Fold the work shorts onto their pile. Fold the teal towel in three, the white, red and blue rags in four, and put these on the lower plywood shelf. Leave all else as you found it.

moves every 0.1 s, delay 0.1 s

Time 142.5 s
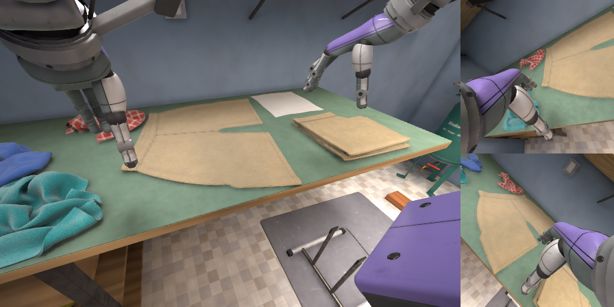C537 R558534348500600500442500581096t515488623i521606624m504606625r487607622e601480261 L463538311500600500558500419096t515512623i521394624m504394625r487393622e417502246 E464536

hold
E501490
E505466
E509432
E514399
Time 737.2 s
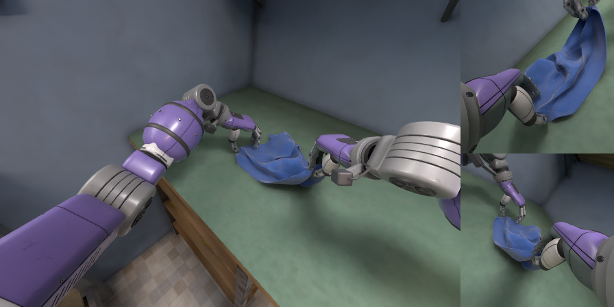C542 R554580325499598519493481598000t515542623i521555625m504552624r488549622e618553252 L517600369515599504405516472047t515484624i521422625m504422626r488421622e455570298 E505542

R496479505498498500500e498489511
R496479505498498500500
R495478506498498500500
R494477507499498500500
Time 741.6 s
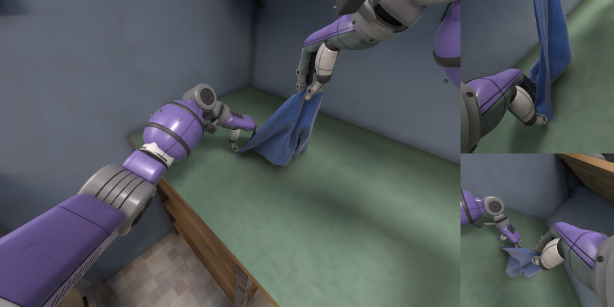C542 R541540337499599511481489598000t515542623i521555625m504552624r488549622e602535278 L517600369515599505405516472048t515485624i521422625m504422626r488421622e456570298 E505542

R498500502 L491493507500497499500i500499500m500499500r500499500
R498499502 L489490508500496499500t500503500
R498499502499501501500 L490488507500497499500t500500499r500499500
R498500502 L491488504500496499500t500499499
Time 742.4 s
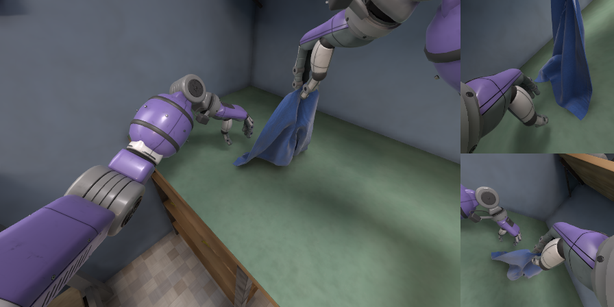C542 R539540339498600510482490598000t515542623i521555625m504552624r488549622e600535279 L510592372518598508411519458050t515486625i521421625m504421626r487420622e449572297 E505542

R498498503e499495501 L492490491502487498500
R498497502 L491490488502486498500
R498497502 L491491488501486497500
R497498502 L491493488501486497500
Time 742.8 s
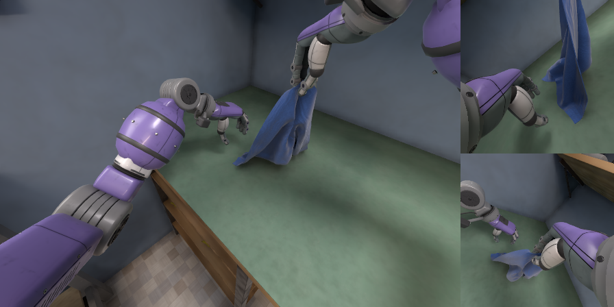C542 R538539340498600510482490598000t515542623i521555625m504552624r488549622e600533280 L507588368518597514421523443050t515486624i521421625m504421626r487420622e444577293 E505542

R497498503 L492495488502486497500
R498498503 L493497489502485498500
R498497502 L495499490502486498500
L497500490502486499500
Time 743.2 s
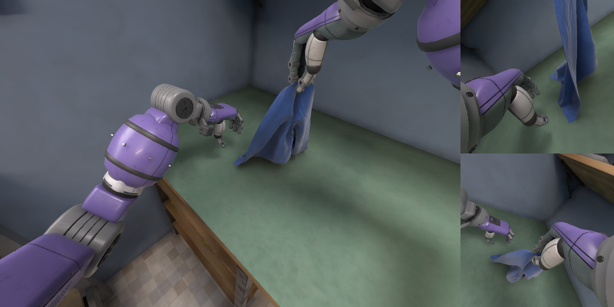C542 R537538341498600510482490598000t515542623i521555625m504552624r488549622e598533281 L504586363518596522438528427050t515486624i521421625m504421626r487420622e440585286 E505542

R499498501 L498501489502487499500
R499498502 L500500488502487499500
R498498502 L501500488502488499500
R499498501 L502500489503489499500
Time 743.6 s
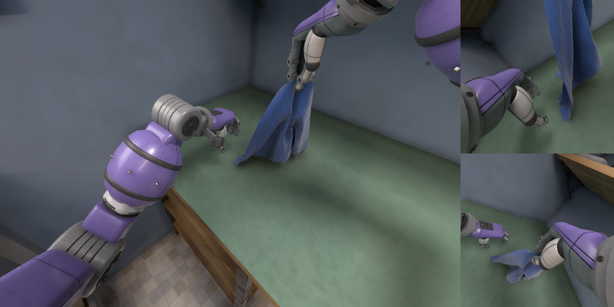C542 R537537342498600510482490598000t515542623i521555625m504552624r488549622e597532282 L503586358515595528454532417050t515486624i521421625m504421626r487420622e441590281 E505542

R499498501 L503501489502489499500
L504501489502490499500
R499499501 L504501490502491499500
L503501491502491499500e505505494
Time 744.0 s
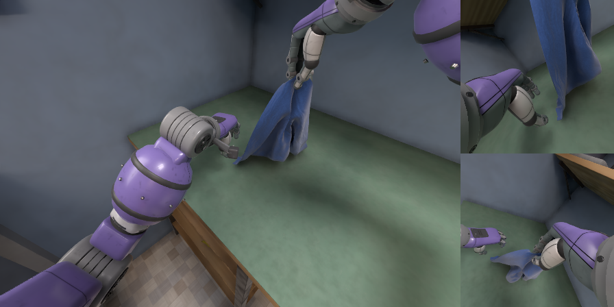C542 R536536342498600510482490598000t515542623i521555625m504552624r488549622e597532282 L504586354513593533468536412050t515486624i521421625m504421626r487420622e445594277 E505542

R499498500 L504502491501492500500e503502496
R500499500 L502501494501495500500e501501498
hold
L500500500
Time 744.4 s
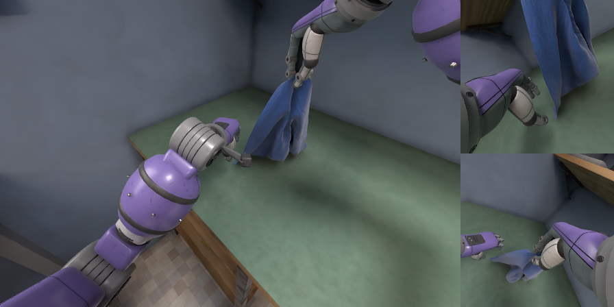C542 R536536342498600510482490598000t515542623i521555625m504552624r488549622e596532282 L505586352510593536475537411050t515486624i521421625m504421626r487420622e445595276 E505542

hold
hold
hold
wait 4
L499500498501498498500t500499500i500501500m500501500
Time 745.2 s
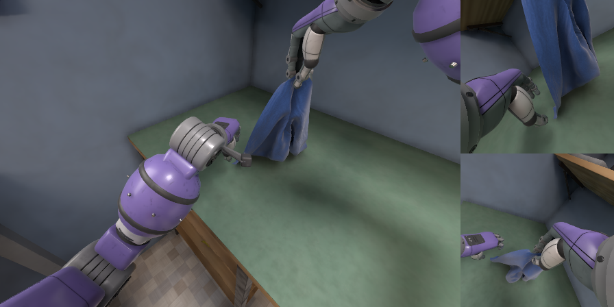C542 R536536342498599510482490598000t515542623i521555625m504552624r488549622e597531282 L505586352510593536475537411050t515486624i521421625m504421626r487420622e445595276 E505542

L498501496502496495500i499500500r500501500
L497501495503494494500t500495500i500503500m500502500
L498501495504493494500t500498500i500502500r500502500
L499501495504493493500t500494500i500503500m500502500e496506489
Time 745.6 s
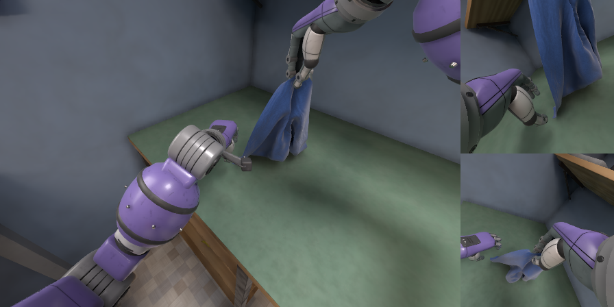C542 R536536342498599510482490598000t515542623i521555625m504552624r488549622e597531282 L504586350515590541485543411045t515483625i521423625m504422626r488421622e446599271 E505542

L499503495504493492500t500499500i500501500r500502500e491504492
L500503495505492492500t500495500i500503500m500502500e496506489
L501504495505492492500t499500500i500500501m500501500r500502500e503509485
L502503495505492491500i500501500m500501500e502508486
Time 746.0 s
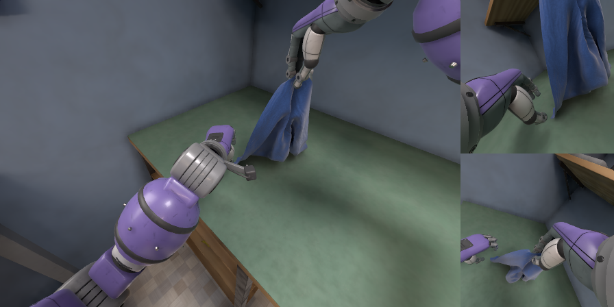C542 R536536342498600510482490598000t515542623i521555625m504552624r488549622e597532282 L504587348519586547499548413040t515480625i521425625m504424626r488423622e444600268 E505542

L502504496504492491500t500501500m500502500r500502500e499505490
L503505497504493493500e500504492
L504506498503496496500t500499500i500501500m500501500e503504493
L506507499501498498500r500501500e502502497
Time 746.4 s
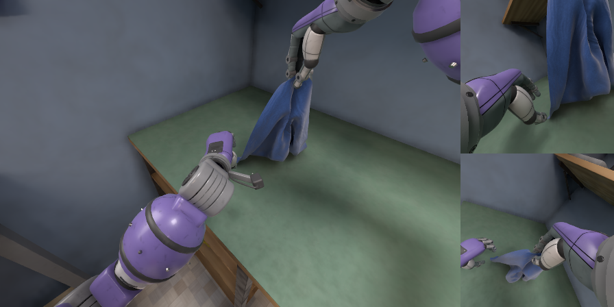C542 R536536342498599510482490598000t515542623i521555625m504552624r488549622e597531282 L505589347523580555514553416040t515480625i521426625m504426625r488425622e444603263 E505542

L508509500m500501500e501499501
L508509502e502499502
L508509502
hold
